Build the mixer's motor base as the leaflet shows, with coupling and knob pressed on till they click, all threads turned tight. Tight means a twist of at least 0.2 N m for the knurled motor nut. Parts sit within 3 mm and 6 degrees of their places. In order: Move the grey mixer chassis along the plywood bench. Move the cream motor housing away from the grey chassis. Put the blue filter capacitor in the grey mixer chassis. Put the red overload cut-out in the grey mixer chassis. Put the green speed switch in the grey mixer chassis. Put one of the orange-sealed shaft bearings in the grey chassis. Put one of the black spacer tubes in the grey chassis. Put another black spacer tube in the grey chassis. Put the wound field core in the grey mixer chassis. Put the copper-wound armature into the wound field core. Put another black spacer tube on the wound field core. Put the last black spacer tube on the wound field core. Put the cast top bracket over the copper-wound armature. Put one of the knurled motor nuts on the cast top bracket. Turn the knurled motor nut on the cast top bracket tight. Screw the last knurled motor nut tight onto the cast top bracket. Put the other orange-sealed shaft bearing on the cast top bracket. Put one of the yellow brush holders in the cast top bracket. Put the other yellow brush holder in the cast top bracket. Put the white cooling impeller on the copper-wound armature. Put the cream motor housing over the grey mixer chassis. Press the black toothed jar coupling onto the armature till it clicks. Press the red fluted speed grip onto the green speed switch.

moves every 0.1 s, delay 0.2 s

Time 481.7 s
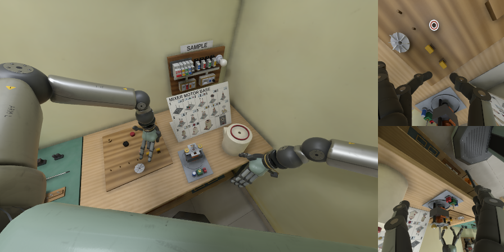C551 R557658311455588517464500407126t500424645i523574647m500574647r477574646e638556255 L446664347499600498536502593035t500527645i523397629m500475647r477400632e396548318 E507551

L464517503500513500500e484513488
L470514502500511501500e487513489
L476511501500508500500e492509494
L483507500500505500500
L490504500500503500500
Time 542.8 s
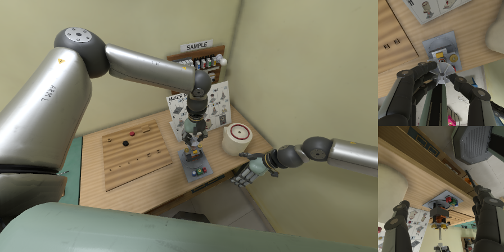C551 R557657311455588517464500407126t500424645i523574647m500574647r477574646e637557254 L502637337498600495600502496032t500526644i523484647m500476646r477483646e438534327 E507551

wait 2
L498500499500500499500
L498501499
L497502499500500498500
L497503499
L498503499499500498500
L499504499
L499504499
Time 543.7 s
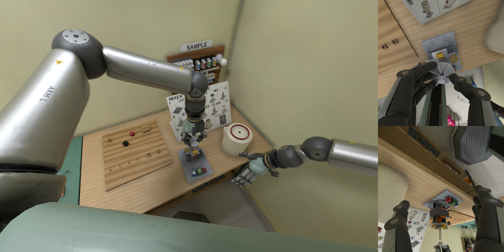C551 R557657311455588517464500407126t500424645i523574647m500574647r477574646e637557254 L502638337500600495600500496032t500526644i523484647m500476646r477483646e436535327 E507551

L499505499
L499505499
L498506499t500486495m500507498
L498507499t500484495i500509497m500508498r500508497
L498508499t500482494m500509498r500509497
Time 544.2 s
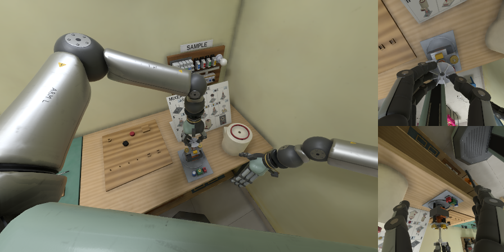C551 R557657311455588517464500407126t500424645i523574647m500574647r477574646e637557254 L502640337501600494600499496032t500526644i523484646m500476646r477483646e435537327 E507551

L498507499t500481493i500510496r500510497
hold
hold
hold
hold
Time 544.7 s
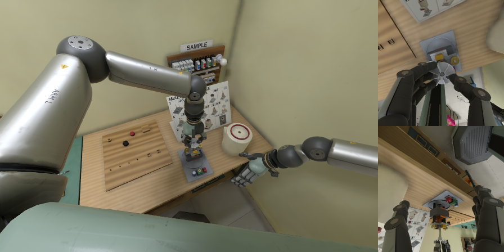C551 R557657311455588517464500407126t500424645i523574647m500574647r477574646e637557255 L502642337501600494600499496032t500525644i523484646m500475646r477483646e435538328 E507551

L499503499
L499505499
L498507499
L498509499
L498510499
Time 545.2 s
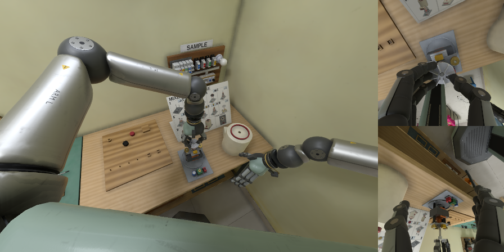C551 R557657311455588517464500407126t500424645i523574647m500574647r477574646e637557254 L502643337501600494600499496032t500525644i523484646m500475646r477483647e436539328 E507551

L498510499
L498510499
L498510499
L498510499
L498509499
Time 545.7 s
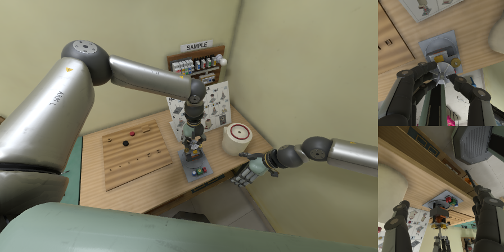C551 R557657312455588517464500407126t500424645i523574647m500574647r477574646e637557255 L502646338501600494600499496032t500525644i523484646m500475646r477483647e436541328 E507551

L498509499
L498510499
L498510499
L498510499
L498510499
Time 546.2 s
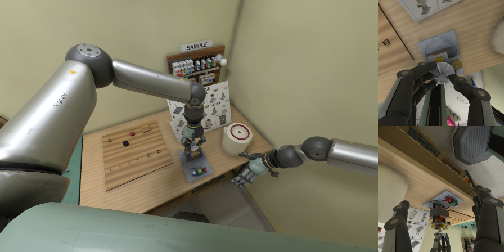C551 R557657312455588517464500407126t500424645i523574647m500574647r477574646e637557255 L502649338501600494600499496032t500525644i523484646m500475646r477483647e437542328 E507551

L498510499
L498509499
hold
hold
hold
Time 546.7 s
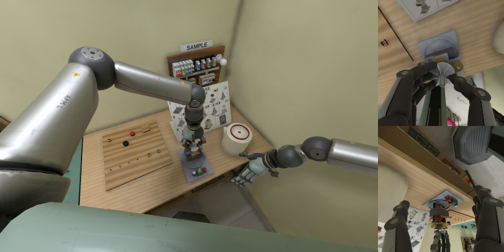C551 R557657312455588517464500407126t500424645i523574647m500574647r477574646e637557255 L502651338501600495600499496032t500525644i523484646m500475646r477483647e437544329 E507551

L498504498
L498501498t500482494r500509496
L498500499t500488496i500504498m500505499r500503497
Lt500501500i500492500m500497501r500491500
Lt500510501i500484500m500492501r500484500
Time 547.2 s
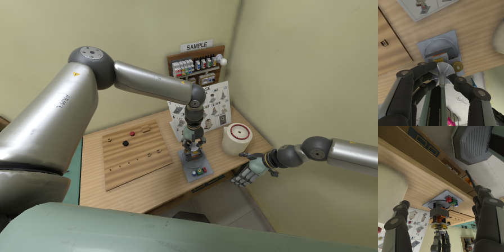C551 R557657311455588517464500407126t500424645i523574647m500574647r477574646e637557254 L502651337501600494600499496032t500525644i523483646m500475645r477483647e437544328 E507551

Lt500512501i500482500m500491501r500484500
Lt500513501i500488500m500492501
L499500499t500510501i500495500m500497500
Lt500507500m500499500
L499498499t500501500
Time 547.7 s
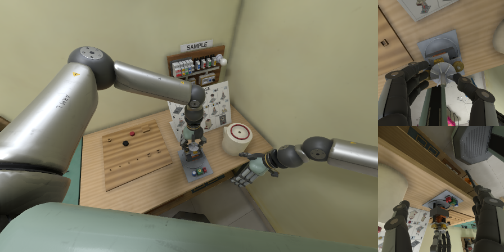C551 R557657311455588517464500407126t500424645i523574647m500574647r477574646e638557254 L502651337501600494600499496052t500535645i523466646m500466647r477467646e437544328 E507551

L499494499t500498500
L499488499t500497500
L499485499
L498485499
L499489499
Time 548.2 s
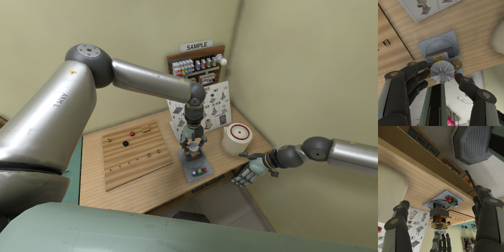C551 R557657311455588517464500407126t500424645i523574647m500574647r477574646e637557254 L502648337501600494600499496054t500537645i523466646m500466646r477466646e436542328 E507551

L499492499t500499500
hold
hold
hold
R499492499500499499500t500497498i500503498m500503498r500503498 L499496499501498500500t500504500i500496500m500496500r500496500
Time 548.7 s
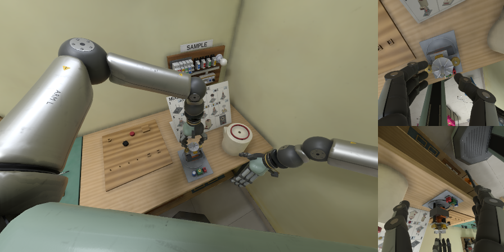C551 R557657311455588517464500407126t500424645i523574647m500574647r477574646e637557254 L502643337501600494600499496053t500536645i523466646m500466646r477466646e435539328 E507551

R499484500501497497500t500493496i500507496m500507496r500506496 L499492498501494499500t500507500i500493500m500493500r500493500
R499474504501494493500t500490494i500510494m500510494r500509494 L497487498501489498500t500510500i500490500m500490500r500490500
R499468509501491490500t500489493i500511493m500511493r500511493 L495484498501485497500t500512500i500489500m500489500r500489500
R500469517500489489500t500489493i500510493m500510493r500511493 L493484498501483496500t500512500i500488500m500488500r500488500
R501475524500488488500m500507495 L491488496501482496500t500512500i500488500m500488500r500488500
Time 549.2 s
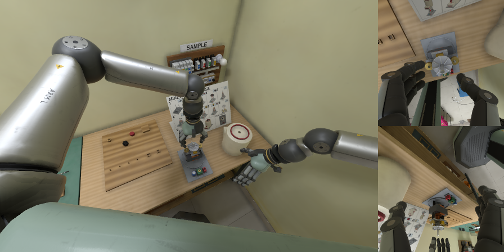C551 R557649313460591516470503405126t500418641i523581642m500581642r477581642e637554255 L501639337503600496600497508067t500543645i523458646m500458647r477458646e433538327 E507551

R504483532500488488500e478477541 L490491495501482496500t500512500i500488500m500488500r500488500
R506491538499488488500 L488494494501482496500t500513500i500489500m500489500r500489500
R507498543499487488500 L486498492500482496500t500513500i500489500m500489500r500489500
R507501546499487489500 L483501491500482495500t500513500i500489500m500489500r500489500
R506502545499488490500 L481504491500483495500t500511500i500489500m500489500r500489500e473507493
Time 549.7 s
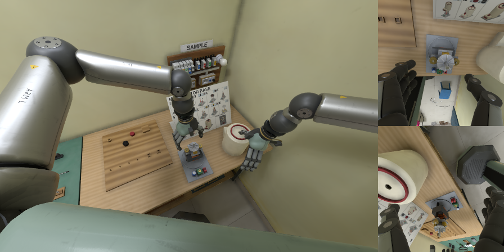C551 R560639329478597508494507400126t500408635i523590636m500590636r477590636e628543273 L497635335511599500591490541103t500561645i523440647m500440647r477440647e421538326 E507551

R506502542499489490500 L480507490499483495500t500509500i500492500m500492500r500492500e473509492
R506502536498491491500 L480508489499483495500e471511491
R505502531498492492500 L479508489499482495500
R504501524499493494500 L479508490498482495500
R504501519500495496500 L479509489498482495500
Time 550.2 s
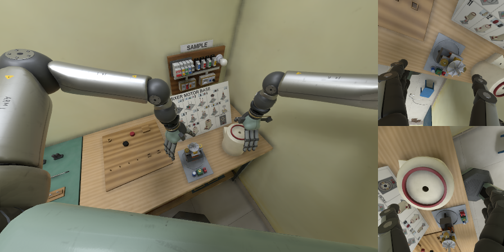C551 R564641351494600501515502401126t500408635i523590636m500590636r477590636e610539294 L487638330520598504571483568126t500575645i523426647m500426647r477426646e405543321 E507551

R503500512500497497500 L480509489498483495500
R502500506 L480509489497483495500
R501499502 L480508490497483495500
L480508490497483494500
L480508490497483494500
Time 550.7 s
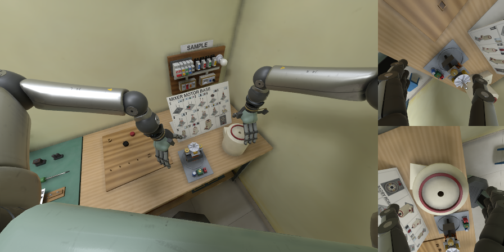C551 R566642359500600500522500402126t500408635i523590636m500590636r477590636e600539301 L476643325527596507543481588126t500576645i523426647m500426647r477426647e389550313 E507551

L480509490497484494500
L480509489497483494500
L480508489496483494500
L480508490496484494500
L480509490496484493500
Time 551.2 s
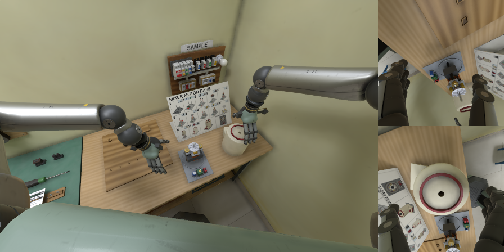C551 R566642360500600500522500402126t500408635i523590636m500590636r477590636e600539301 L466648320534593512510484598126t500576645i523426647m500426647r477426647e373556299 E507551

L481508490495484493500
L481508490495485494500
L484507491496487495500
L486506492496488495500
L489505494497491496500
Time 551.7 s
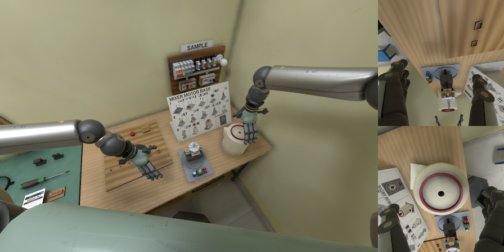C551 R566642360500600500522500402126t500408635i523590636m500590636r477590636e600539301 L455653316541590515479493598126t500576645i523426647m500426647r477426647e361559281 E507551

L491504495498493497500
L494502496499496498500
L496501497499498499500
L498501497
L500500498
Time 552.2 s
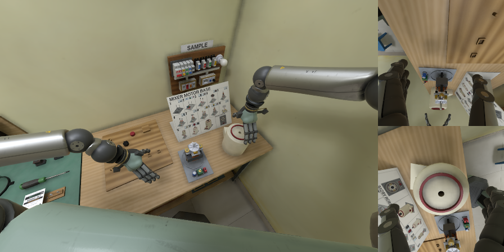C551 R566642360500600500522500402126t500408635i523590636m500590636r477590636e600539301 L450655314545588517466499594126t500576645i523426647m500426647r477426647e357560271 E507551

hold
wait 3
L502499499
hold
hold
hold
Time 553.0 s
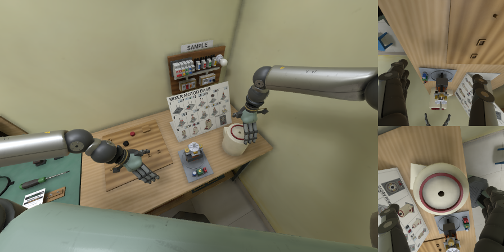C551 R566642360500600500522500402126t500408635i523590636m500590636r477590636e600539301 L450655314545588516466500594126t500576645i523426647m500426647r477426647e356560270 E507551

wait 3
R502506498
R503513497
R504519497
R503520498
R502519498
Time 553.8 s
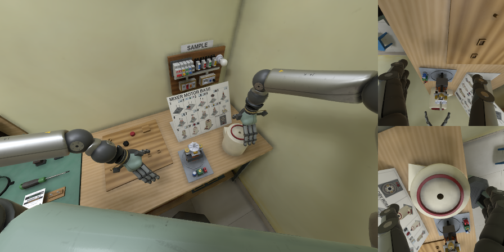C551 R567646359500600500522500402126t500408635i523590636m500590636r477590636e600541301 L450655314545588516466500594126t500576645i523426647m500426647r477426647e356560271 E507551

R501516498e496508503
R500511498e497504502
R500506498
R500502499
R501501499
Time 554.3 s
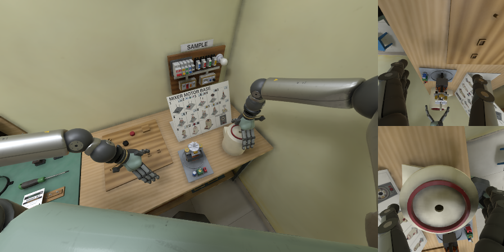C551 R567654359500600500522500402126t500408635i523590636m500590636r477590636e599545302 L450654313545588516466500594126t500576645i523426647m500426647r477426647e356559270 E507551

hold
Rt500503502i500499501m500499501r500499501
Rt500506504i500495503m500496503r500496503
Rt500506504
Rt500505503i500496503m500495503r500495503
Rt500505503i500497502m500496503r500496503
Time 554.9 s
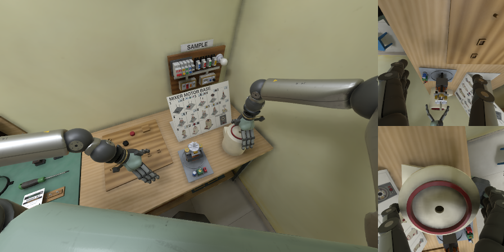C551 R567654359500600500522500402126t500411637i523587638m500588638r477588638e599545302 L450654314545588516466500594126t500576645i523426647m500426647r477426647e356559270 E507551

Rt500499500i500497503m500496503r500496503
Ri500496503m500496503r500497503
Ri500496503m500495503r500496503
Ri500494503m500495503r500494503
Ri500494503m500495503r500493504
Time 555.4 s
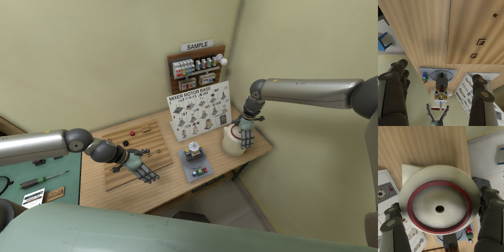C551 R567654359500600500522500402126t500412638i523582642m500582642r477583642e599545302 L450654314545588516466500594126t500576645i523426647m500426647r477426647e356559270 E507551

Ri500495503m500501500r500494503
Ri500496502r500495502
Ri500496502r500499500
Rt500510505i500498501m500494502r500497501
Rt500523510i500492503m500487505r500491504
Rt500534512i500484505m500482506r500483505
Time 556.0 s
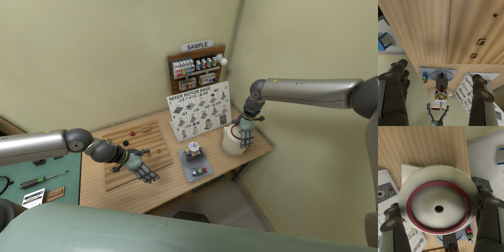C551 R567654359500600500522500402126t500412638i523575646m500581643r477575645e599545303 L450654314545588516466500594126t500576645i523426647m500426647r477426647e356559270 E507551

Rt500536511i500480506m500480507r500480506
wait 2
Rt500533510
Rm500480506
R501500498t500535510i500481505m500479506r500480505
R501495498t500537511i500480506m500478507
R501489499
R500484500
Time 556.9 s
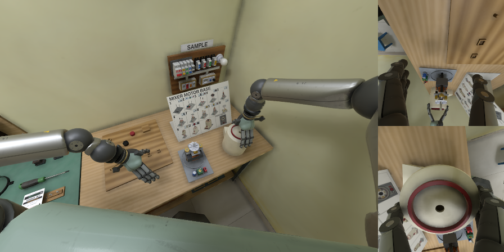C551 R567654359500600500522500402126t500417640i523574646m500577644r477573646e599545302 L450654314545588516466500594126t500576645i523426647m500426647r477426647e356559271 E507551

R500483499
R500485498
R500490499
R500495499
hold
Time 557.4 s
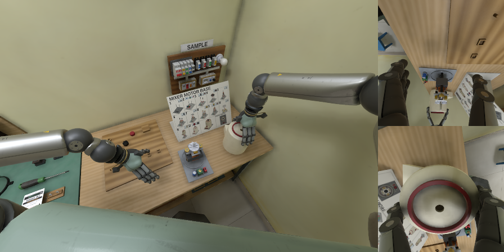C551 R567648359500600500522500402126t500416640i523573646m500577644r477572646e600542301 L450654313545588516466500594126t500576645i523426647m500426647r477426647e356559270 E507551

R501498499
hold
R501496499
R500489499
R500479499
R500465498
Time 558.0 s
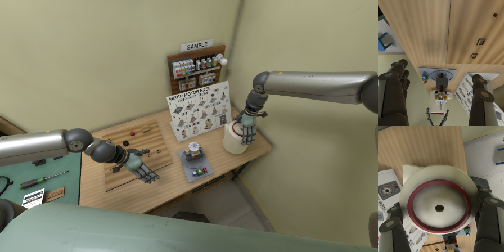C551 R567646359500600500522500402126t500417640i523573646m500577644r477572646e600541301 L450654313545588516466500594126t500576645i523426647m500426647r477426647e356559270 E507551

R500454498501502501500t500537510
R500460498501508501500
R499473498500515500500
R496481498499518500500
R494483498500519500500t500536511m500478507r500480506
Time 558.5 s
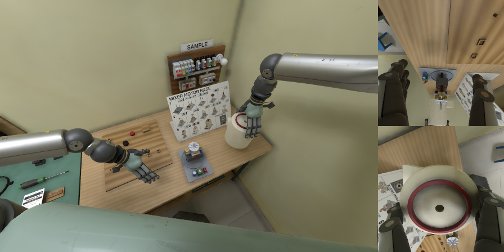C551 R567629359499600501517501401126t500417640i523573646m500577644r477572646e603532298 L450654313545588516466500594126t500576645i523426647m500426647r477426647e356559270 E507551

R491485496500519500500e496494501
R489486495500519500500e493489501
R486487494501518500500e491488502
R485490493501518500500e493493502
R483491493500519500500t500536511i500481505e492495503
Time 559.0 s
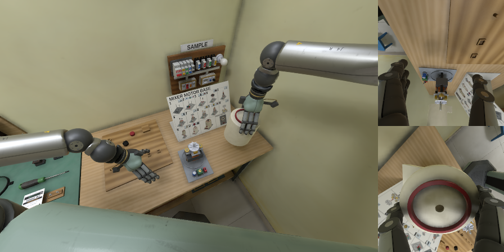C551 R563621358499600500481500402126t500416640i523573647m500577645r477572647e601529297 L450655313545588516466500594126t500576645i523426647m500426647r477426647e356559270 E507551

R483492493500519500500e490492503
R482492493500518500500e490492503 L501499499
R482492493500518500500e491495503
R482492493500519500500e489492503
R482492492500519500500e489491502
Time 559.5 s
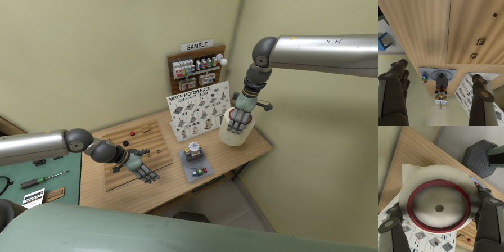C551 R554617355500600500448500414126t500416640i523572647m500576645r477572647e597524298 L450655314545588516466500594126t500576645i523426647m500426647r477426647e356559270 E507551

R482491492500519501500e491495503
R482492493500518500500e491498504
R482492493500518500500e488493503
R483492493500519500500e488492502
R483491493500519500500e489495503
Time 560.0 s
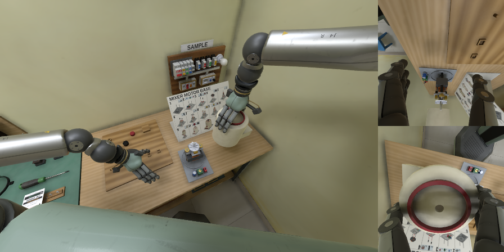C551 R544614351499600500422499438126t500416640i523572647m500576645r477572647e593521299 L450655314545588516466500594126t500576645i523426647m500426647r477426647e356559270 E507551

R482491492500519500500e490498504
R482492492500519500500e487493502
R483492493500519500500e486490501
R483491493500519500500e488495503
R482491493500518500500e489498504
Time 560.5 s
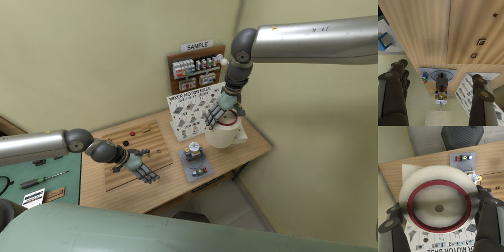C551 R533610348499600499405499470126t500416640i523572647m500576645r477572647e587517300 L450655313545588516466500594126t500576645i523426647m500426647r477426647e356559270 E507551

R483492492500518500500e486493501
R482492493500519500500e485491500
R482492493500519500500e487496502
R482491493500518500500e488498503
R483492493500518500500e486493501
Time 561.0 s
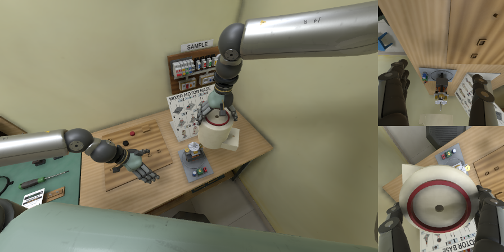C551 R523606345499600500400499505126t500416640i523572647m500576645r477572647e581514301 L450654313545588516466500594126t500576645i523426647m500426647r477426647e356559270 E507551

R483492493500519500500e484491500
R483492492500519500500e486496501
R483492492499519500500e488500503
R483492493499519500500e486498502
R483493493500518500500e484493499
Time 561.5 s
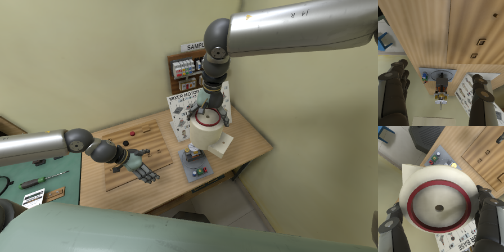C551 R513603342499600500408499540126t500416640i523572647m500576645r477572647e574511301 L450655313545588516466500594126t500576645i523426647m500426647r477426647e357559270 E507551

R485495493500518500500e487495500
R488498494500518500500t500535511e490501503
R493502496500516500500e494506504
R496505497500513500500e496507504
R498506497499511500500e497507504
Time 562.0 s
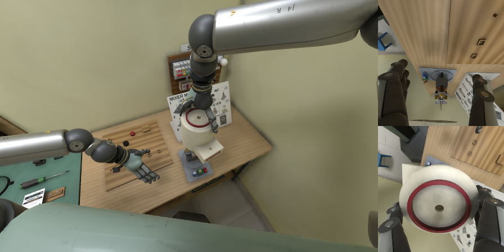C551 R505601339499600500428499569126t500416640i523572647m500576645r477572647e568510302 L450655314545588516466500594126t500576645i523426647m500426647r477426647e357559271 E507551

R499505497499509500500e498506504
R500504498500505500500e498505503
R500504499e499504502
Re499503502
R501499498500500500500
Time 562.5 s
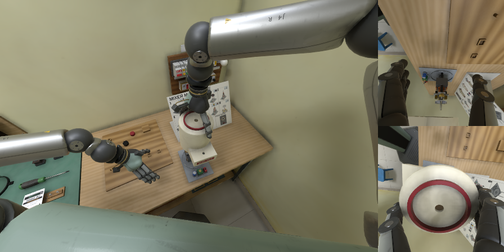C551 R503605338499600499442500582126t500416640i523572647m500576645r477572647e567513304 L450655313545588516466500594126t500576645i523426647m500426647r477426647e357559270 E507551

hold
hold
R501506499
R501516499
R501530498
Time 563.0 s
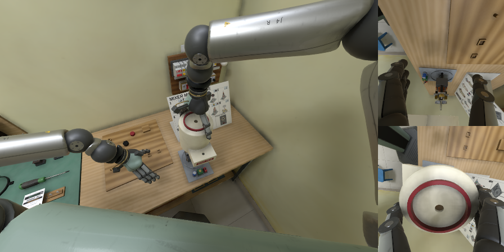C551 R503606338499600500443500582126t500416640i523572647m500576645r477572647e567514304 L450655313545588516466500594126t500576645i523426647m500426647r477426647e357560271 E507551

R501540498e495522510
R501544498e494524510
R501542498e493526510
R501537498e493525509
R501531499e493521507
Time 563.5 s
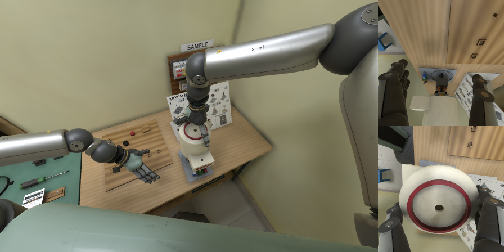C551 R503623338499600499443500582126t500416640i523572647m500576645r477572647e566523309 L450655313545588516466500594126t500576645i523426647m500426647r477426647e357559271 E507551

R501523499e493516505
R501517498e495511503
R501511498500500500500
R501506498
hold
